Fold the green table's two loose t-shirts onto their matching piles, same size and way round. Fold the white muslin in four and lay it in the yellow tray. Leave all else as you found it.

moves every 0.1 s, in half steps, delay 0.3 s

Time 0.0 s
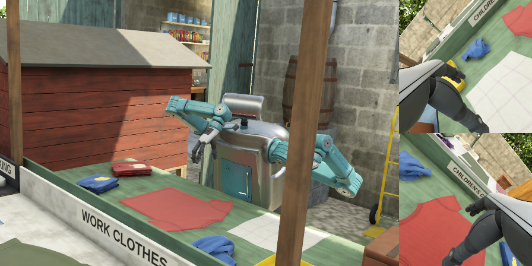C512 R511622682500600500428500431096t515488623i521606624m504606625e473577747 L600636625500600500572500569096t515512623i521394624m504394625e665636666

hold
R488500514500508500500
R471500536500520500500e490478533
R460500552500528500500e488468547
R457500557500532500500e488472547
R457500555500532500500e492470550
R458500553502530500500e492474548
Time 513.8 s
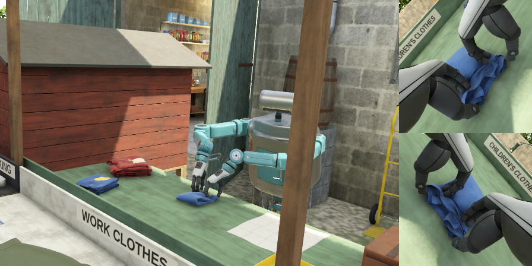C512 R507677735508600501457504410036t515522624i521573626m504573625e507624829 L525677717501600508591496542037t515478624i521427625m504427626e619627712

R513502514500500500500t500497500i500503500m500503500 L513502514t500503500i500497500m500497500
R515502516t500498500 L517500515500500500500t500502500
R516500518t500498500i500503500m500503500 L519500515t500502500i500497500m500498500e515494491
R518500519500500500500m500502500 L520502517i501498500
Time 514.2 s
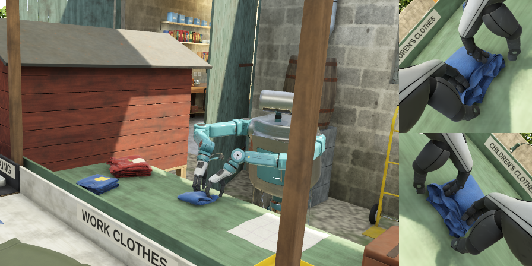C512 R510677737508600501457504410043t515519624i521576625m504577625e506623831 L527677719501600508591496542043t515481624i521424625m503423625e621627711

R519500521t500498500i500502500m500502500 L522502520t500502500i501498500m500498500
R523502524t500498500i501501500 L523502522500500500500t500502500
R523502524500500500500t500497500i501502500m500502500 L525500523t500503500i500498500m501498500
R526500527 L527500525
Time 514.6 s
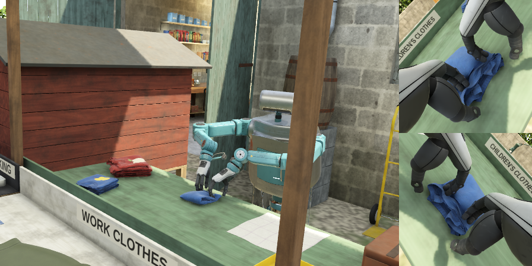C512 R513677741507600500457504410048t515517624i521580625m504580625e505623834 L531677723500600507591497542048t515483624i521420625m504421625e624626709

R526500529500500500500t500497500i500502500m500502500 L529500526t500503500i500498500m500498501
R530500530m500502501e493496519 L532502529500500500500
R528500530i500501501e494494517 L530502528
R518500519500500500500m501500501 L518502517m500501500
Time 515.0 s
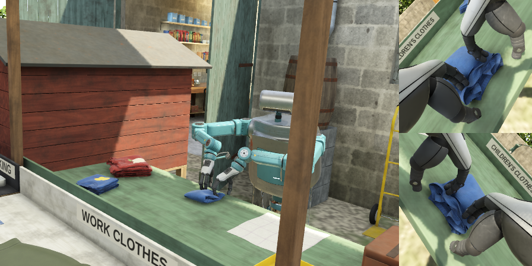C512 R518677746507600500457503410053t515514624i522582625m504582625e504624838 L537677728500600507591497542053t515486624i521418625m504418625e627627707

Ri500499500 Li500501500
Rm500498500
Ri499498500 L500500500i499502500m500502500
Rm500498499
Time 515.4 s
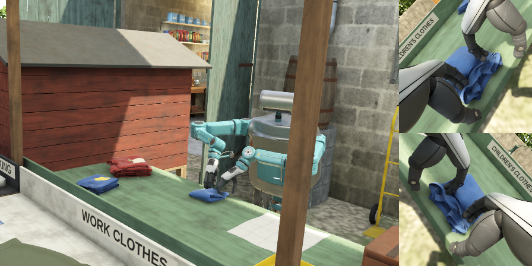C512 R523676751507600499457502410056t515512624i521584626m504584626e502623842 L542677732500600507591498542056t515488624i521417625m504417626e630627706

hold
Ri500499500
Ri500499500m500499500 Li500501500
Lm500502499
Ri500499500
Rm499500500
Li501501500
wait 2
Lm500500501
Ri501499499 Lm500499501
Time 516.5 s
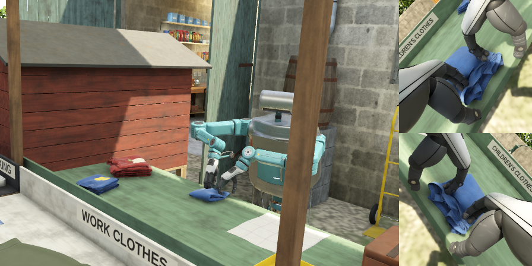C512 R523677751507600500457503410054t515512624i521581626m504581625e502623842 L542677732500600507591497542053t515488624i522419625m504420625e630627706

hold
Li499500500
Rm501500500
hold
hold
Ri499500500
Ri499500501m500500501 Lm500499500
Ri499501501
hold
hold
hold
Rm499500499
hold
Li501500500
hold
hold
hold
hold
Ri501499499
Rm501500500 Li499500500
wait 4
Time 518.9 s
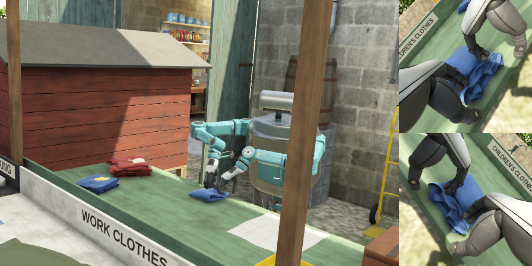C512 R523677751507600500457503410054t515512624i522581625m504581625e502623842 L542677732500600507591497542054t515488624i521419625m504419625e630627706

Ri499500501
hold
Ri499500501m499500501
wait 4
Rm500500499 Li500501500
Ri501500499
hold
Lm499500500
Rm501500500
Li501500500
hold
Lm500499500
hold
Lm501499500
Ri499500500 Lm501500500
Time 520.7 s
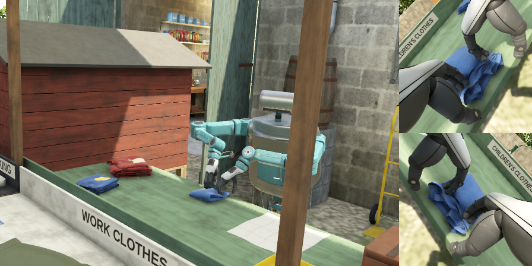C512 R523677751507600500457503410054t515512624i522581625m505581625e502623842 L542677732500600507591497542054t515488624i522419625m504418625e630627706

Ri499500501m499500501 Li499500500
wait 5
Rm500500499 Li500501500
hold
Ri500500499
hold
hold
Ri501501500
Rm501500500
hold
hold
Lm499500500
hold
Ri499500500m500500501
Rm499500501
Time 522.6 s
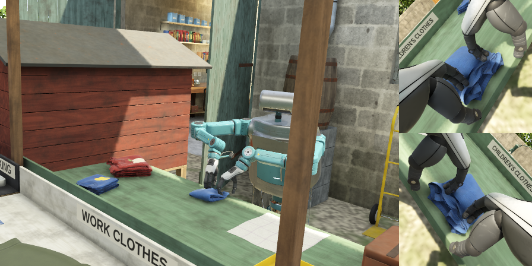C512 R523677751507600500457503410054t515512624i522582625m505582625e502623842 L542677732500600507591497542054t515488624i521419625m504419625e630627706

Ri499499501
Li500499500m501500501
Li500499500
Li500500501
Li500500501
R503504505496500501500i501500499 L503504503499500506500i500501500
R508506510488500505500 L510506509495498513500i500500499m500499499
R511506513484500508500t500499500i501501499m500500499 L514508512492498517500i500499499e520510495
R512506511482500508500 L513508514492498517500
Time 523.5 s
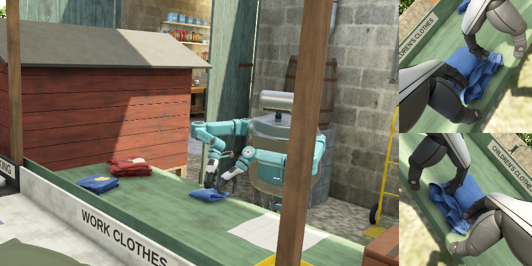C512 R523677751507600499457502410054t515512624i521581626m504581626e502623842 L542677732499600507591498542054t515488624i521419626m504419626e630627706

R510508511482500508500i500501500m500501499 L512508511492498517500t500501500m500499500
R508508510482500508500 L510508509492498517500
R508508508479500509500m501500500 L508510508491498520500m500501500
R506510508477502511500t500501500m501500500 L509510506488500524500t501500500i500501500m500500501
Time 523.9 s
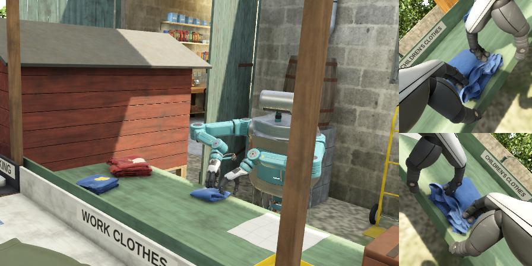C512 R525678753501599487458489410055t515512624i522582625m504582625e502626846 L544678734487599501590511543055t515488624i521417625m504417625e634630705

R507510506474502512500i499499500m500499500 L507510506487500526500t501497500i500502500m500501500
R507510506474500512500 L507510506487500526500t501493500i500504500m500502500
R507510506474500512500t500502500i500498500e507534522 L504512507487500526500t500499500i500501500m500501500
R505512505474500512500t500507500i500496500m500498500 L504512507486500525500i500501500
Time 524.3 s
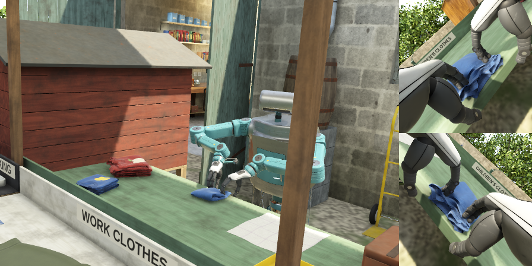C512 R526679754493595471458471414056t515512624i522583625m505583625e502633852 L545680736471595493586529542056t515488624i521417625m504416625e639635705

R505512503474500512500t500502500i500499500m500500501 L505512505486498525500m500502500e516534510
R505512503474502512500t500505500i500496500m500498500 L505512503487498526500t500501500m500501500e516532510
R505510503472502512500t500498500i500499500m500498500 L505510503487500526500t500498500i500501500
R505510503472500514500m500499500 L503510505486500525500t500494500i500504500m500502500
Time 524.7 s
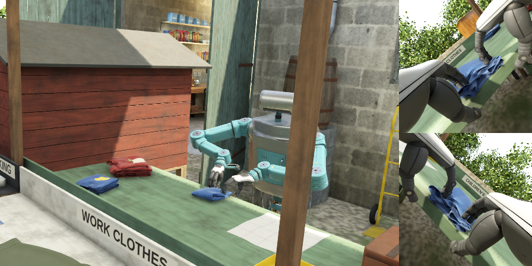C512 R527681755485587453462451422050t515516624i521580625m504582625e503641857 L546681737453587484578549538053t515486624i521419625m504417625e644644706

R505508503476500513500i500499500m500498500 L503508505488500524500t500499500i500501500m500501500
R503508503481500510500t500499500m500499500 L503506505491500520500t500495500i500504500m500503500
R503506503484500508500t500502500 L503506503492500517500t500502500i500501500m500503500
R503506503484500508500t501507500i500496500m500498500 L503506505490500516500t500501500m500502500
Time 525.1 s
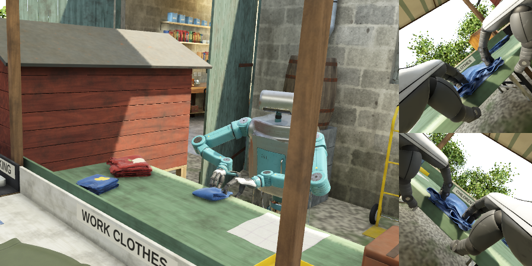C512 R528683755476574437467433433050t515515624i521580625m504581625e507650861 L546683737438574476567567533049t515483624i521420625m504418625e647651709

R503506503484500508500t500502500i500499500m500499500e510516502 L503506505490500516500i500501500m500503500
R504506501484500508500t500505500i500496500m500497500 L503506503492500517500i500501500m500502500
R504504501484500508500t500501500i500499500m500499500 L501506502492500517500t500498500
R505504503484498508500t500499500 L503506505492502515500t499500500
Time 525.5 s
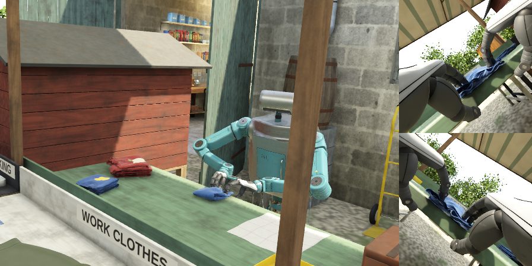C512 R529684756472564428472423443045t515518624i521578625m504579625e510656864 L546684738428564471557577529048t515484624i521421625m504420626e650657711

R505504503486498507500i500498500m500498500 L503504505492502515500t500498500i500502500m500502500
R503504503488500505500t500499500i500499500m500499500 L503502503493500513500t500494499i500504499m500503499e497506505
R503502503490500506500t500501500 L503502505493500511500t500499500i500501500m500501500
R503502503490498506500t500506500i500497500m500499500 L503502505494502509500t500495500i500503500m500503500
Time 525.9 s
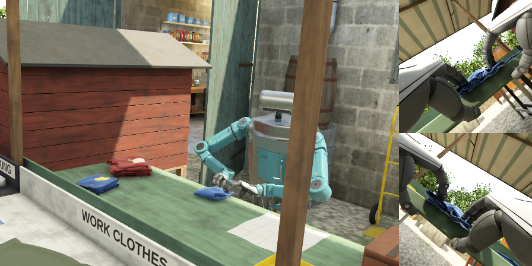C512 R530684756469553421477415453044t515519624i521577625m504578625e512659864 L547684739421553468547585523047t515483624i521422625m504422626e651661714

R505502503488498505500t500502500m500497500 L505502505496502509500t500500501
R505502503490498506500t500503500m500498500 L505502503495502511500t500497500i500502500m500502500
R503500503493500504500t500508498i500494499m500496499 Lt501492498i500506499m500504499
R501500502t500499500i500498500m500498500 L500500500497500503500t500501500i500502500m500502500
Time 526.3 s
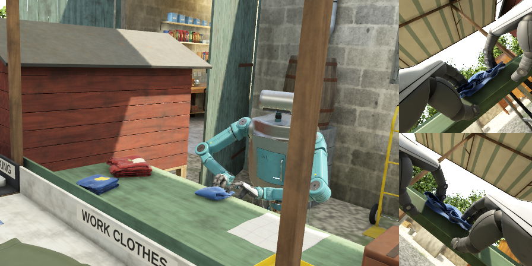C512 R530684756467545417481411459040t515521624i521576625m504577625e513661865 L547684740417545467540589519040t515479624i521424625m504424626e651662715

hold
hold
Rt500497500
hold
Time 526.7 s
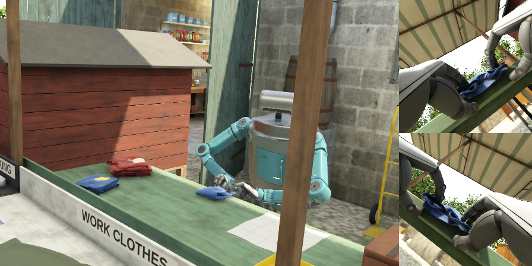C512 R531684757466540415484408464034t515524624i521573625m504574625e515663865 L548684740415540466536592516034t516476624i521427625m504426625e651663716

Rt500499500i501500500 L500500500
hold
Li500500501
hold
Lm500501499
Ri499499500 Li500501500
hold
Li500501499
Rm500499500
hold
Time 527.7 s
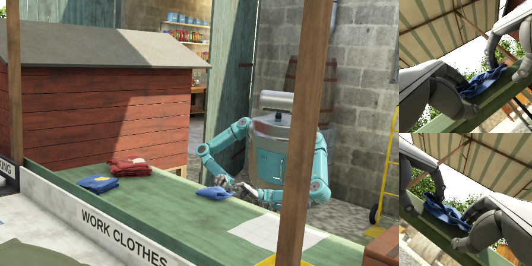C512 R531684757466540415483408463039t515520624i521574625m504574625e515663865 L548684740415540466536592516038t515480625i521426626m504426625e651663716

hold
R500498498498500501500t500501500i500498500m500498500 L500498500500500502500t500498500i500502500m500501500
Rt500503500i500497500m500499500 L500498502t500496499
R500498500496500501500t501512498i500492499m500496499 L500498502499500504500t501488498i500507499m500503500
R500496500496500501500t500504500i500495500m500495500 L500496502499500506500t500496500i500504500m500504500
R502496499496500501500t500503500i500496500 L500496500t500498500i500504500m500504500
R502496499496500501500t500501500i500497500m500499500 L500496500497500503500t499499501i500504500m500504500
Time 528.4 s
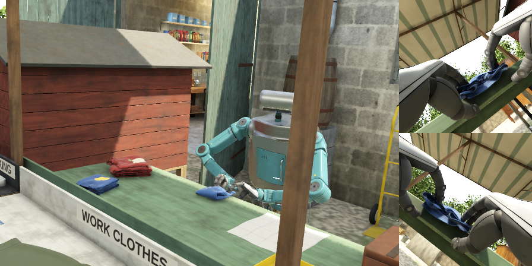C512 R531684757466539414484408464037t515521624i521572626m504572625e515663865 L548684740414539466535592516036t515478624i521428625m504427625e651663716

R500498500495500503500t501512498i500491498m500497499 L500496500497500503500m500504500
R500498500t500502501i500496500m500495500 L500498502499500504500t500497500i500504500m500504500
R502498500498500501500t499501501 L500498502499500504500m500504500
R502498500t499499501i500498500m500496500 L500498502t501492498i500505499
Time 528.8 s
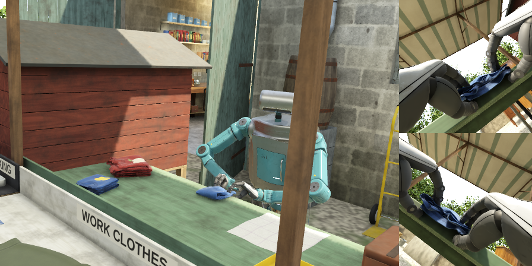C512 R531683756466536413485407468026t515527624i521567625m504568625e515664864 L548683740413535465532593515026t515473624i521433625m504431625e650664716

R502498500498500500500t500505499i500495499m500498499 L501498502500500502500t502482494i499511496m500505498
R503498503t501515495i500489497m500495498 L503498503t503475491i499516494m500507497
R503498503498500501500t502522492i499485495m500493497 L503498503t502480492m500507497
R503498503t502520492i499486495m500493498 L501498502
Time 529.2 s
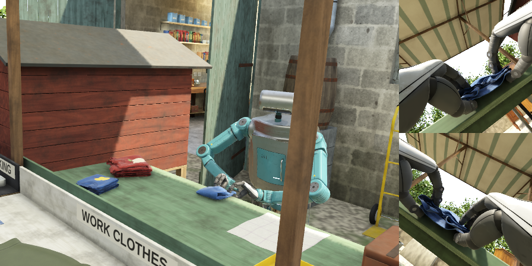C512 R531682756465533412486406470018t515530624i521564625m504564625e515664864 L548682740412533465530594514018t515469624i521436625m504435625e650664717

R502498500 L501498502i499514495m500506498
R502496500502500499500t502517493i500485494m500494498 L501498502500500498500t501484493
R502496500505500497500t502518492i500484494m501493497 L500498500i500515495m501507498
R502496500t502519492 L500496500501500496500t502483493
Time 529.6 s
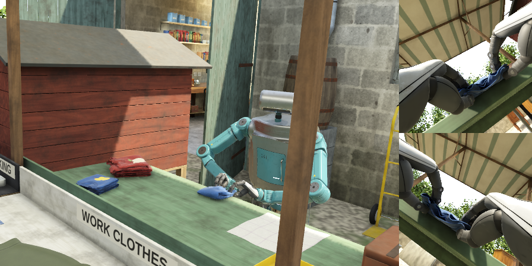C512 R532681757465532412487405471005t516540622i521559625m504561624e516664864 L548681741412532465529595514005t516459621i521440624m504438624e650664717

R500496500504498499500t502519492i498483494m501492497 L500496502i500516494
Rm500492497 L500496502501500496500m500507497
R500498500502500499500t502519492 L500496500503500497500t501482492i498516494
R500498500504500499500t502520492i500482493m500492497 L500498500503500497500
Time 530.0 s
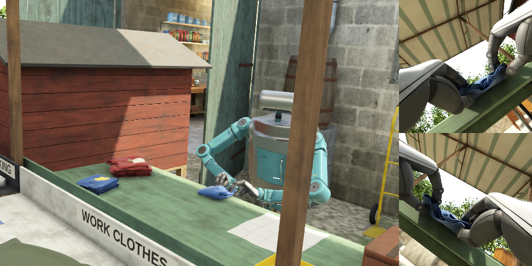C512 R533680757465534413486406469005t516540622i522559625m504560624e515664865 L548681741413534465531594514004t517458621i522440625m504439624e651664717

Lm500507497
Rt502521491
Rm500491497 L500500498
Li499517493
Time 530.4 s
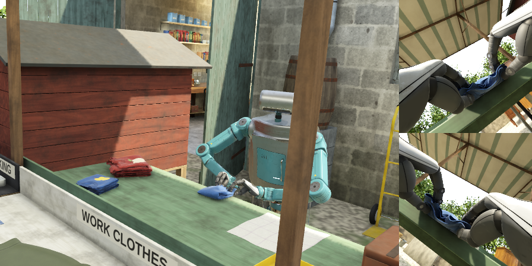C512 R533680757466537413485407467004t516540622i521559625m504560624e515663865 L548680742414537465533593516004t517458621i521440625m504439624e651664716

Ri497482492
Rt502522490
Rm501491496
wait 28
R499490498505500495500 L499490498505500495500
R497478497509500490500e486482499 L497478495511500490500
R495472497511500488500 L495472495511500488500
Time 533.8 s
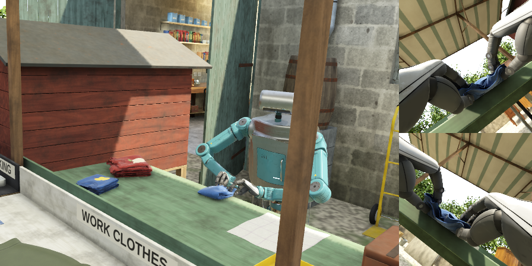C512 R533680757466537413485407466004t517540623i524558625m504559625e515663865 L548680741414537465533593515004t516458622i520440625m504440624e651663716

R493472494513500489500 L495472497511500488500e496478484
R493470494511500488500 L493470494511500490500e493476486
R496470493511500488500 L494470492511500490500
R494470492511500490500 L494470492511500488500
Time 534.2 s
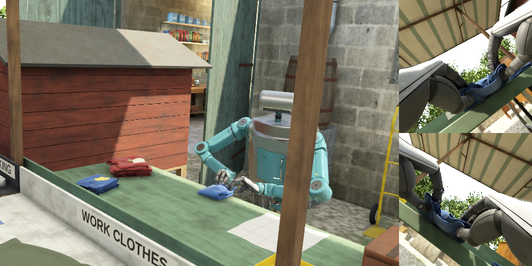C512 R532677757468544416480410461004t517540623i524558625m504559625e512660865 L548677741416544468539590521004t516458622i520440625m504440624e652661714

R491468494511500490500 L491470494513500489500
R489468493514500487500 L489468493514500487500
R490468489516500483500 L490466489516500485500
R490466489516500483500 L491466487516500483500m500507498
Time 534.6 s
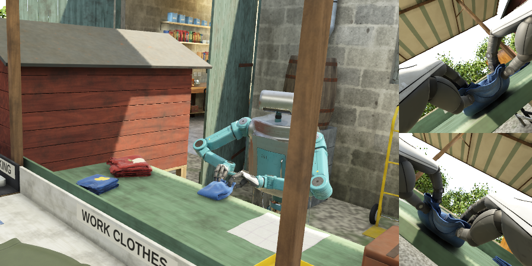C512 R531670755473553420472416454004t517540623i524558625m504559625e509655865 L547671739420553472546584528004t516459622i520440625m504440624e651656711

R488464489516500483500i496482493 L488464489516500483500e483456484
R486464488518500484500 L486464488516498483500t502481492e482454483
R487464486518500484500 L487464486516500483500e483456485
R487464486516500483500t502523490m500491496 L487466486516500483500t502480491i501517494e485456486
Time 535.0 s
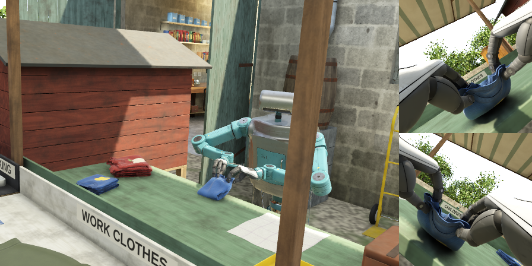C512 R529664754479564426463425445004t517539623i524558625m504559625e506648863 L545664738426564479555575537004t516459622i520440625m504440624e649650708

R487466486516500483500i498482492 L487464486516500483500m501507497
R487466486516500485500 L487464486516500483500t503479491
R485468486516500483500t503524489i499482492 L487466486516500483500
R485466486516500483500 L485466486518500484500
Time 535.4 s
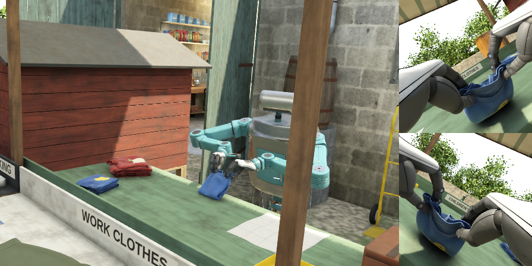C512 R526656751488575435455438436004t515539623i521557626m504558625e502639859 L542657735435575487563563545004t516460622i520441624m503441624e645640705

R484466488518500484500e494448482 L485466486518500484500t502478490
R484466488518500484500e496450483 L487466486516500483500i497516493
R487468486516500483500e501458480 L487468486516500483500t502477490
R489468487516502483500e500462482 L489468487516500483500
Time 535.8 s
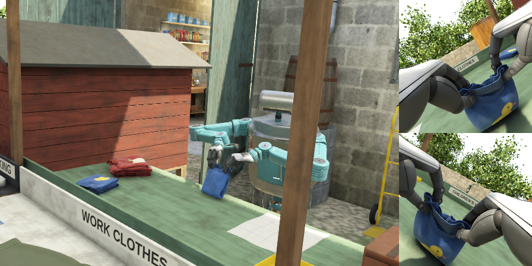C512 R524649748497583445448452429004t514539623i518557625m504557625e500629856 L539649733445584497570548552004t516461623i523442625m504441624e642631703

R488468489516502485500 L488468489516500485500
R490470491514500487500 L490470491514500487500m500507497
R492470492511500488500 L492470492511500488500
R494470492511500490500 L493470494511500490500
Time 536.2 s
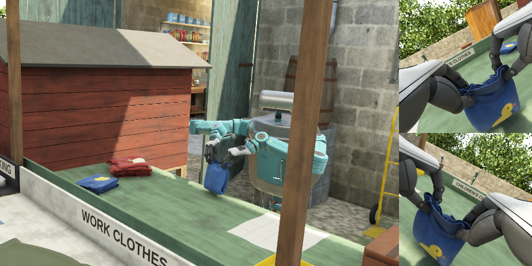C512 R521642746508589456443468424004t514538623i517557625m504557625e500619852 L537642730456589508575532557004t515461623i520442625m504441624e639623703

R494470492511500490500 L494470492510500492500
R491470494509500490500 L494470492511498490500
R493470494509500490500 L491470494509498490500
R493474494511500490500 L493472494509500490500e486472507
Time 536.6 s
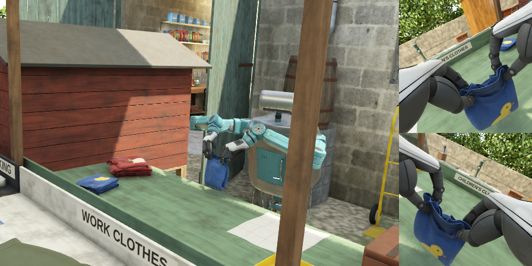C512 R520636745516592464441480422004t514538623i517557625m504557624e501614848 L535636729464592516578520559004t515461623i520442625m504442624e635618704

R493474494510500492500 L495474495508500492500
R497484497 L499484498505500495500
hold
hold
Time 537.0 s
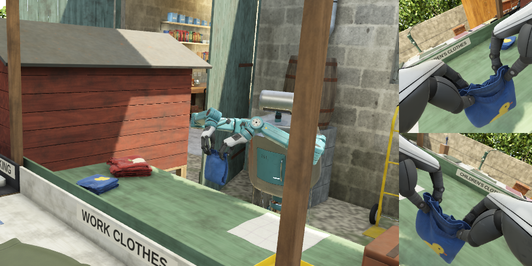C512 R518630743523593471440490421004t514538623i517557625m504557624e502610844 L534630728471593523579510561004t515461623i520442625m504442624e632612705

hold
R500500500500500498500
hold
hold
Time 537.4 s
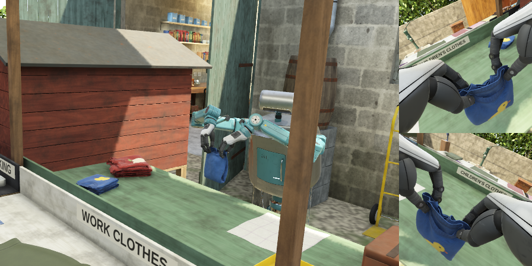C512 R518628743525593473440493421004t514538623i517557625m504557624e502608843 L534628728473593525579507561004t515461623i520442624m504442624e631611706

hold
hold
hold
hold
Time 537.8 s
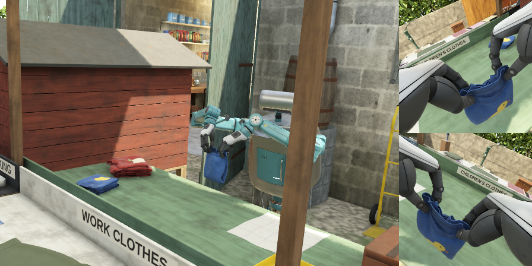C512 R518628743526593473440494421004t514538623i517557625m504557624e502608843 L534628728473593525579507561004t515461623i520442624m504442624e631611706

hold
hold
hold
hold
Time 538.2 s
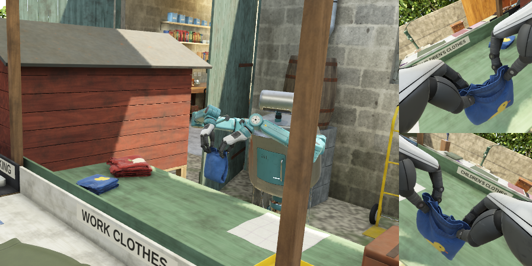C512 R518628743526593473440494421004t514538623i517557625m504557624e502608843 L534628728473593525579507561004t515461623i520442624m504442624e631611705

hold
hold
hold
hold
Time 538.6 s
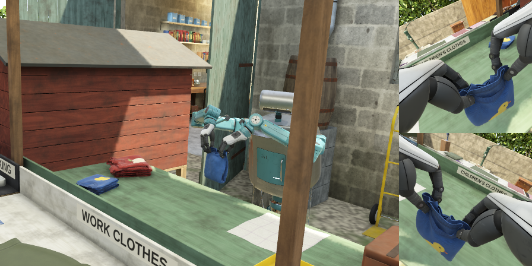C512 R518628743526593473440494421004t514538623i517557625m504557624e502608843 L534628728473593525579507561004t515461623i520442624m504442624e631611706

hold
hold
hold
hold
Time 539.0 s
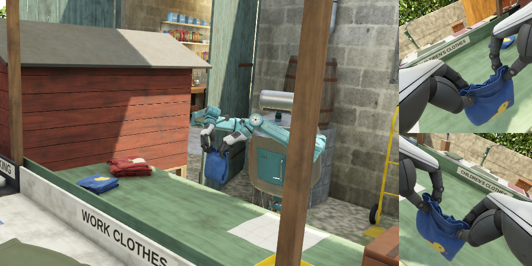C512 R518628743526593473440494421004t514538623i517557625m504557624e502608843 L534628728473593525579507561004t515461623i520442624m504442624e631611706

hold
hold
hold
hold
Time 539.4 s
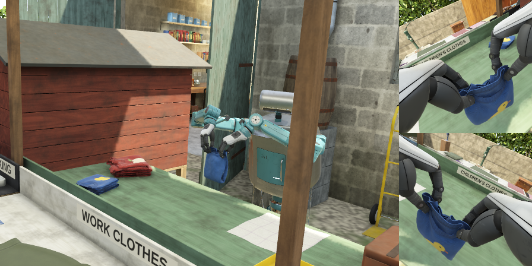C512 R518628743526593473440494421004t514538623i517557625m504557624e502608843 L534628728473593525579507561004t515461623i520442624m504442624e631611705

hold
hold
hold
hold
hold
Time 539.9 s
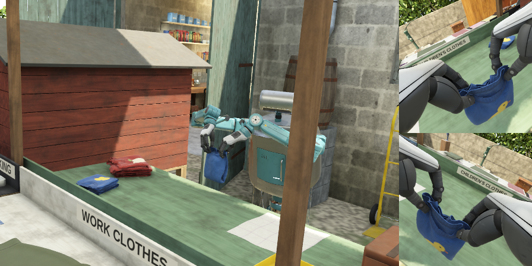C512 R518628743526593473440494421004t514538623i517557625m504557624e502608843 L534628728473593525579507561004t515461623i520442624m504442624e631611705

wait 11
B503497500
B508491501
L496502499 B515485502
B521479503
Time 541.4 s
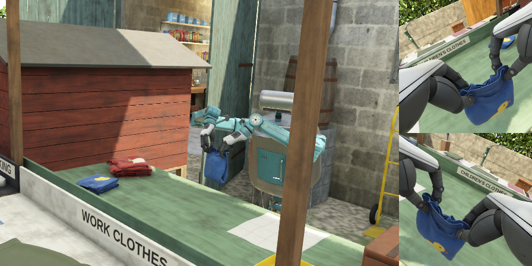C512 R518628743526593473440494421004t514538623i517557625m504557624e502608843 L534628728473593525579507561004t515461623i520442624m504442624e631611705

B526473504
B530468505
B535464505
B539461506
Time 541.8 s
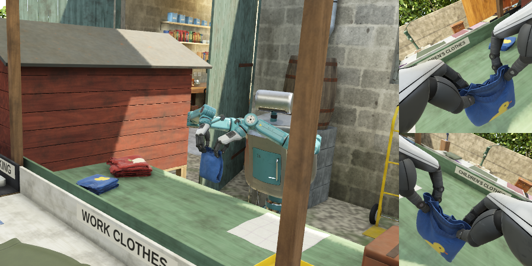C512 R510627743526593473440494420004t514538623i517557625m504557624e494608842 L526628727473593525578507562004t515461623i520442624m504442624e623611706

B542457507
B544454507
B546453506
B547452507
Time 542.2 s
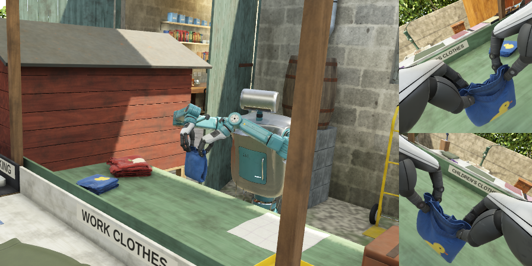C512 R490627741526593474441494419004t514538623i517557625m504557624e472608841 L506628726472593524577507563004t515461623i520442624m504442624e603611706

Rt504525489 L500500498 B547451507
B547452507
B546453507
B544455507
